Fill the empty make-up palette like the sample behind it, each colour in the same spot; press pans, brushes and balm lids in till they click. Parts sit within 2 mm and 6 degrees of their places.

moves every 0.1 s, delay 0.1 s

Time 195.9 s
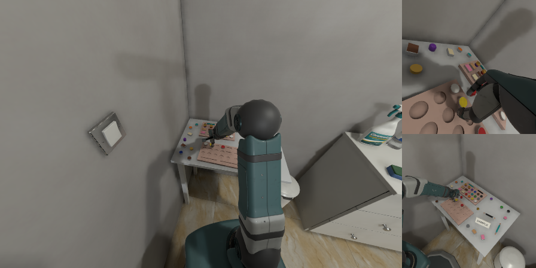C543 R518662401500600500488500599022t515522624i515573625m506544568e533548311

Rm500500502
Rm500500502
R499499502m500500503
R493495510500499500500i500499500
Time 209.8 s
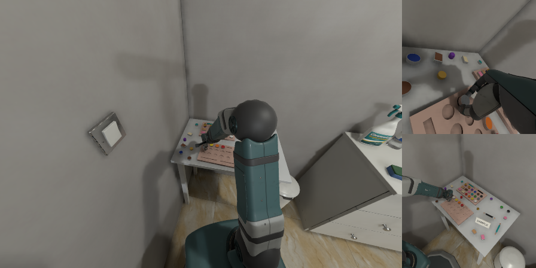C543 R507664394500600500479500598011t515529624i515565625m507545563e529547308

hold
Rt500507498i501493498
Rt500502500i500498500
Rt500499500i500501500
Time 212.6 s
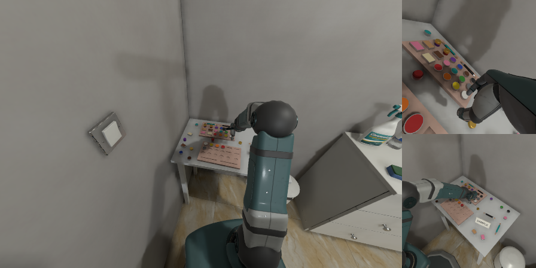C543 R555658413500600499514501599021t515522624i515573625m506543574e545551316

R549501519500507499500
R548501519500507500500
R548502519501507500500
R549502518501507500500
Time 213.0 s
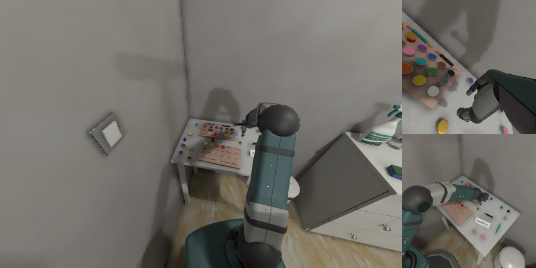C543 R575658422500600499525501597021t515522624i515573625m506543574e553558322

R549502519500507500500
R548503519500506500500
R547504518501506499500
R539505515501505499500
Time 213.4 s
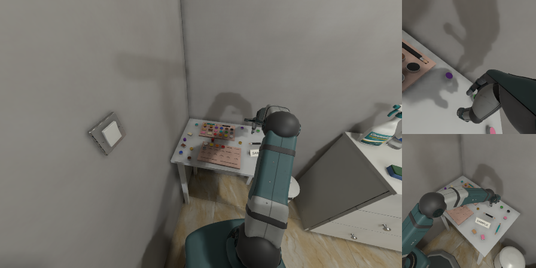C543 R596659430499600499535501594021t515522624i515573625m506543574e562568328

R530504511
R519504507501502499500
R512503504501502500500
R506502502
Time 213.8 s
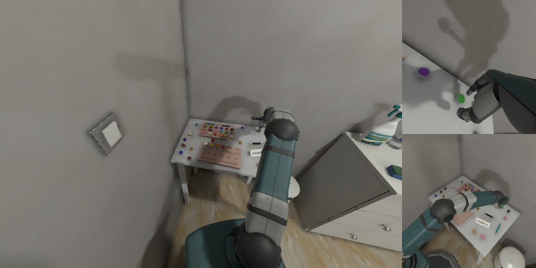C543 R609661435500600500540500592021t515522624i515573625m506543574e568577332

hold
hold
hold
R498504506500499500500
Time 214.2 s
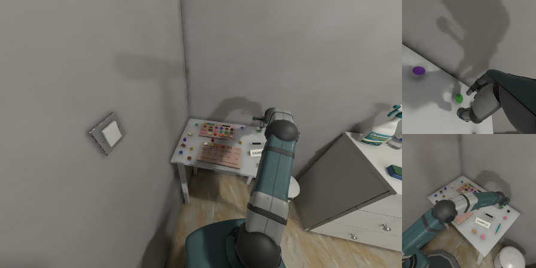C543 R610662436500600500541500591021t515522624i515573625m506543574e569578333

R495508511
R496512508500499500500
R499511502t500504500i500496500
R500508500
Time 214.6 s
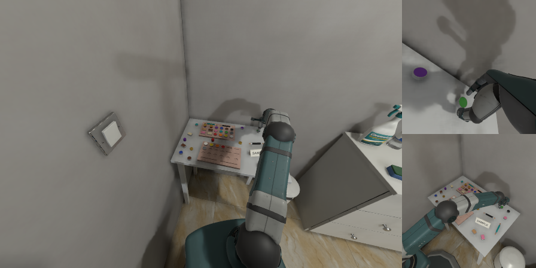C543 R609666439500600500539500592021t515522624i515573625m506543574e569582335

R500506500i500496500
Rt500503500i500496500
Rt500503500i500496500
Ri500496500
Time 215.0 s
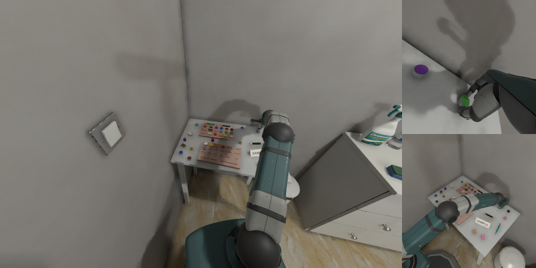C543 R609668439500600500539500592014t515526624i515568625m506543574e569583335

Rt500503500i500496500
Rt500499500i500499500
Rt500503499i500496499m500500499
R500499500t501507498i501492498m500500497
R500492500t501510497i501491497
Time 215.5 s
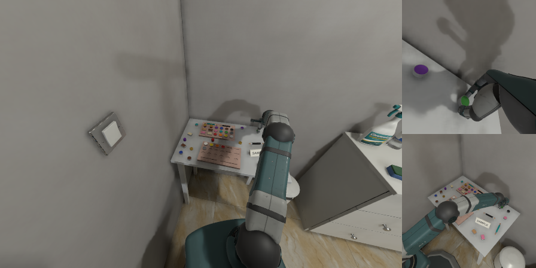C543 R609668439500600500539500592012t515527624i515565625m506543574e569583335

R498485499t501509498m500500497
R489483495500499500500t500510498i501491497m500500497
R479485490500497500500i501491498m500500497
R467488483500496500500m500500497
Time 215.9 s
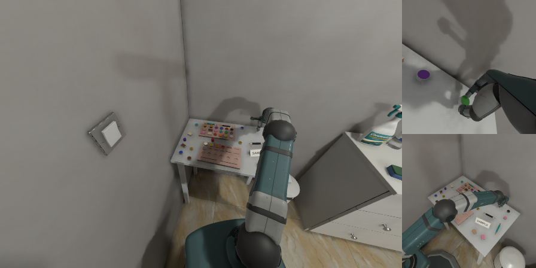C543 R606662438500600500538500592010t515528624i515564625m506543570e567579334

R457491478499495500500m500500497
R453493476499494500500
R452495476499494500500t501509498m500500497
R452497476500494500500
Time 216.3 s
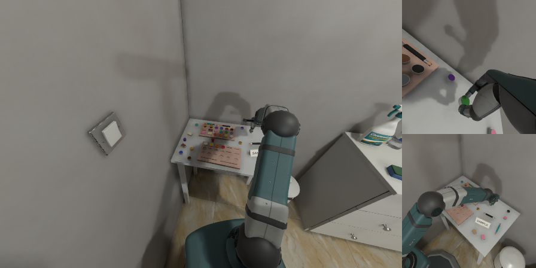C543 R588658428500600500531500595010t515529624i515565625m506544567e560565327

R451498477500493500500
R451498477499493500500m500501498
R451499477499493501500
R451500477499492501500
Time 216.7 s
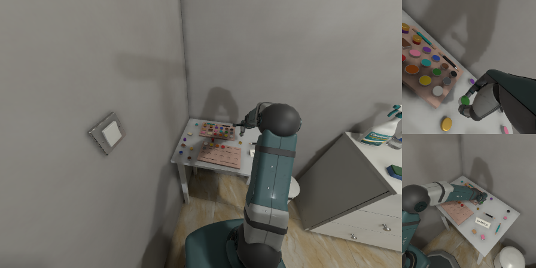C543 R568657418500600501521499598011t515529624i515565625m506544564e551555319

R451500476499492500500
R451500476500491500500
R451501477500491500500
R451502477499491501500
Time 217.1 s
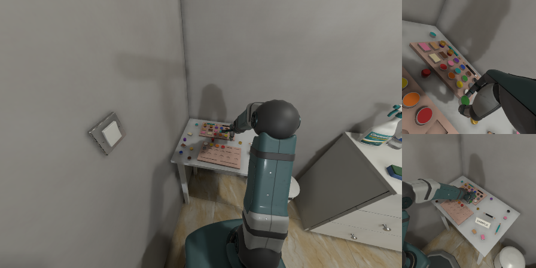C543 R548658408501600501509499600011t515529624i515565625m506545563e544549312

R451503477499491501500
R451504476500490500500
R452505477500490500500
R459505481499492501500
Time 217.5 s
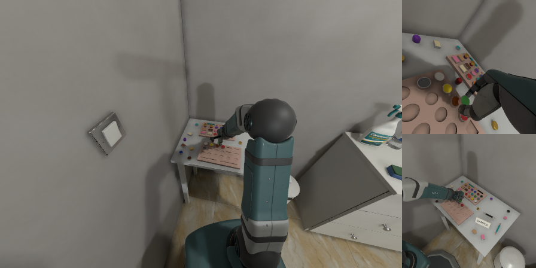C543 R528659398501600501494499600011t515529624i515565625m506545563e537545307

R469505485499494501500
R478506490500495500500
R486505494500497500500
R493503497
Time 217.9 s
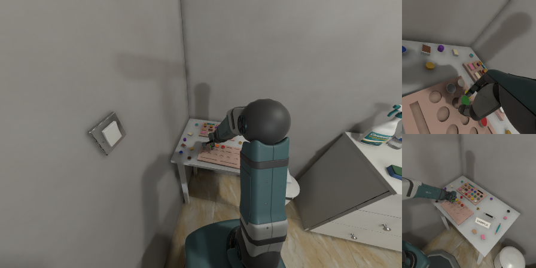C543 R517661392500600500485500599011t515529624i515565625m506545563e533544304

hold
hold
hold
R500503500
R500506501
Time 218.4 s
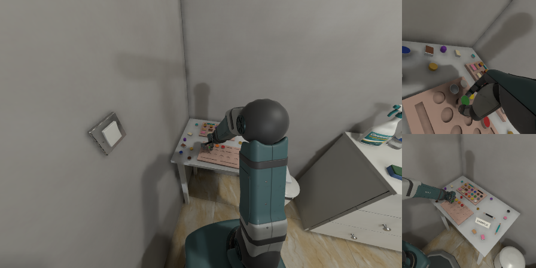C543 R516662392500600500485500599011t515529624i515565625m506545563e532544305

R500507501
R500505501
R500504500
R500503499
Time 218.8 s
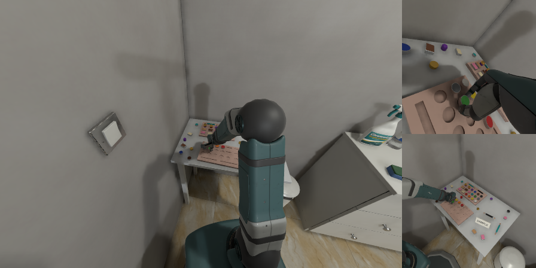C543 R516664392500600500485500599011t515529624i515565625m506545563e532545306

R500502499
Rt500507498i501493498
Rt500502500i500498500
Rt500499500i500501500
Rt500497500i500503500
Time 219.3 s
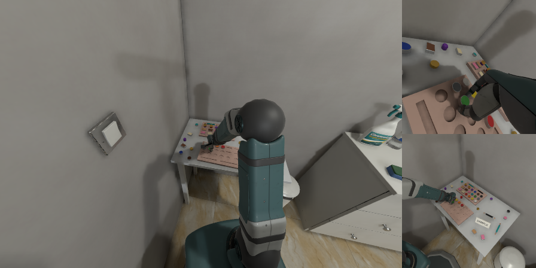C543 R516665392500600500485500599011t515528624i515564625m506545563e532546307

hold
hold
R500499500i500502500
R500494499
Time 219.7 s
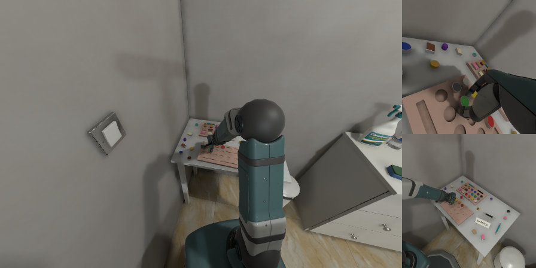C543 R516665392500600500485500599015t515525624i515567625m506545563e532546307

R501489497m500499502
R501491497i500501500m500499506
hold
Rm500500506
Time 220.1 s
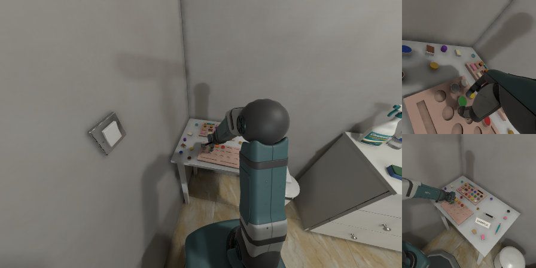C543 R516662391500600500485500599016t515525624i515568625m506544565e532544304

Rm500500505
R502499501t500496500i500503500m500500505
R511496503500502500500m500500502
R523493506500504499500m500500502
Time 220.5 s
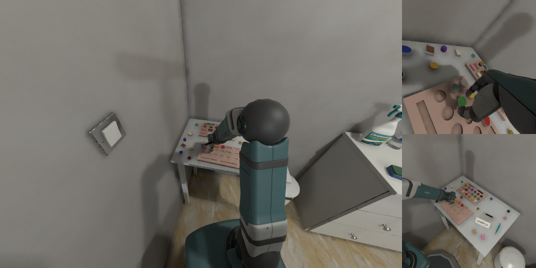C543 R516662391500600500485500599017t515525624i515570625m506543572e533544304

R537493509500506498500
R546494511500507498500
R550496512500508498500
R551497512501508498500
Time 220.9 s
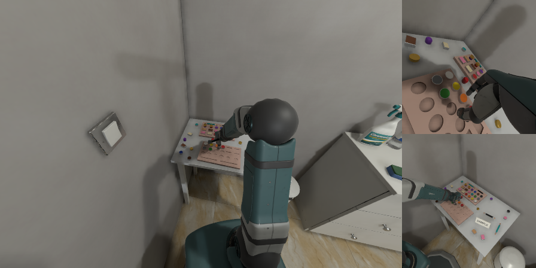C543 R530659394502600500493500600021t515521624i515572625m506543574e537544304

R552499512500507497500
R552499512500507497500
R552499511500507498500
R552499511500507498500
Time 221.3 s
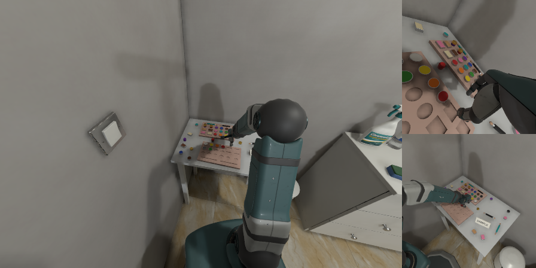C543 R551658400505600500504500600021t515521624i515572625m506543574e543545307

R551500512500506497500
R551500512500506497500
R551500511500506497500
R551500511500506498500
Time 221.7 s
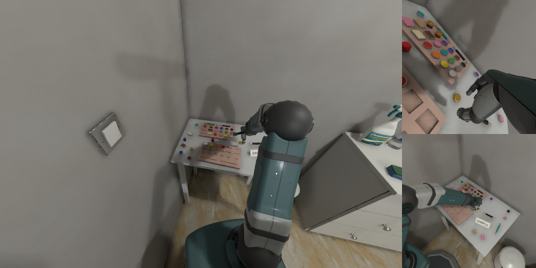C543 R572658405508600499514500599021t515521624i515572625m506543574e550549311

R551501511500505497500
R551502511500505497500
R551502511500505497500
R551502511500504498500
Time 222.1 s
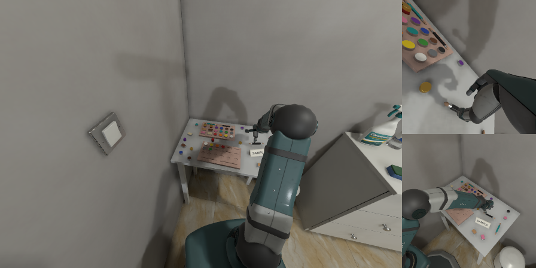C543 R593659410511599497522500598021t515521624i515572625m506543574e559554316

R551503511500504497500
R549504511500504498500
R540505509500503498500
R531504507500502498500
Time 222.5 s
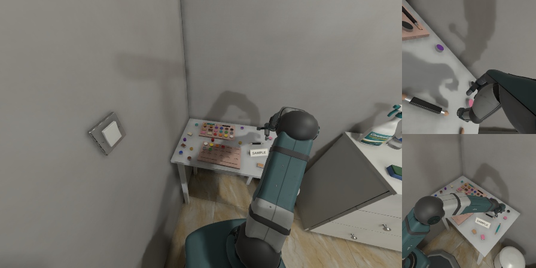C543 R614660415514599496528500596021t515521624i515572625m506543574e567562321

R521504504
R513503502
R506502501
hold
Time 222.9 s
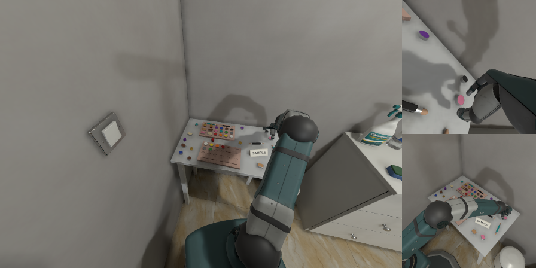C543 R624662417515599495530500595021t515521624i515572625m506543574e572568323

hold
R500500500500500500500
R500501500
R500505504
R500509507
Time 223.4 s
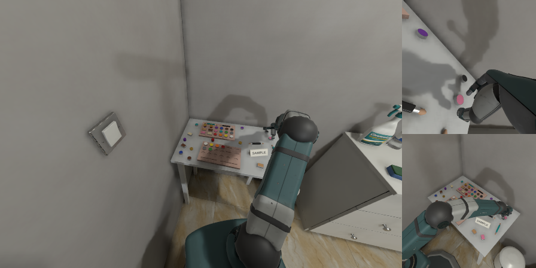C543 R624662417516599495530500595021t515521624i515572625m506543574e572568324

R500511505
R500511502t500504500i500496500
R500508500
R500506500t500504500i500496500
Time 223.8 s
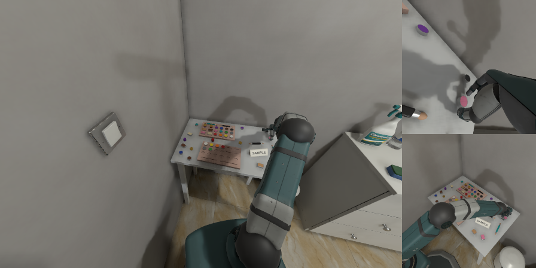C543 R625667419515599495530500595019t515523624i515570625m506543574e573571326

Rt500503500i500496500
Rt500503500i500496500
Ri500496500
Rt500503500i500496500
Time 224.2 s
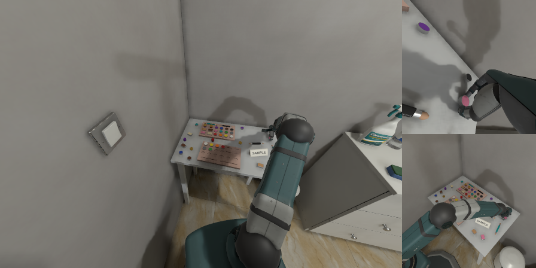C543 R625668419515599495530500595013t515527624i515566625m506543574e573572326

Rt500501500i500498500
Rt501505499i501495498m500500498
R500499500t501509498i501491497m500500497
R500492500m500500497
R498485500500499500500t501510498i501491498m500500497
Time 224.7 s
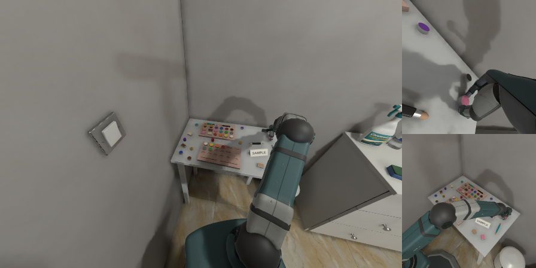C543 R625667419515599495530500595011t515527624i516564625m507543572e573572326

R488483496500498500500m500500497
R476485491500497500500m500500497
R464487487500496500500t500509498m500500497
R454491484500494500500
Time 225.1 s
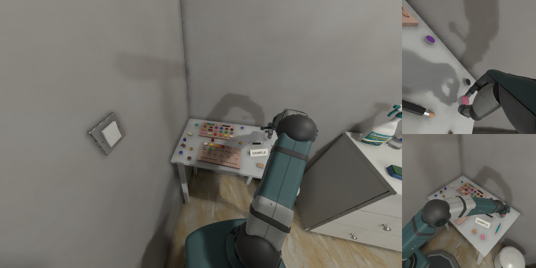C543 R618661417516599496527500596010t515528624i515564625m507543569e570566323

R449494482500493500500m500500497
R448496481500493500500
R448497482499493501500m500500497
R447498482499493501500
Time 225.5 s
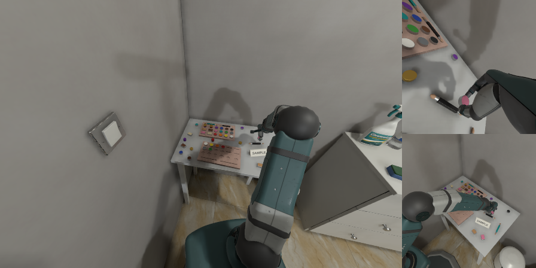C543 R597658409517599498517499599011t515528624i515564625m507543566e561555316

R447499482499492501500
R447499482500491500500m500501499
R447500483500491500500
R447501482499491501500
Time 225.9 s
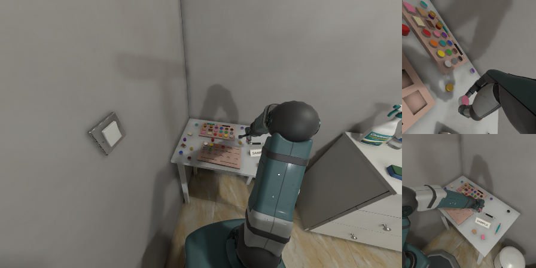C543 R575658401517599500505499600011t515528624i515564625m507544564e552548309

R447502482499490501500
R447503483500490500500
R446504482500489500500
R448505483499490501500
